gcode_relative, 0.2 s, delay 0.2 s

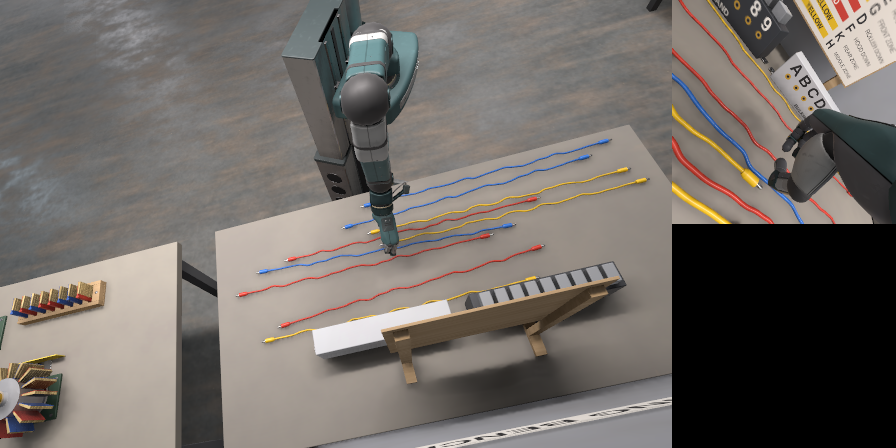R 183 -370 877, -15 -9 -99, 51 -86 0, 5, tips 18 32 107, 18 62 108, 6 44 74. Base. Camera 380 -789 2004, -30 35 -89, 93 33 -18

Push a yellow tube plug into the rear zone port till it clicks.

G91 G1 X6.5 Y17.0 Z-16.5 A0.9 B-1.1 C0.1 S5.8
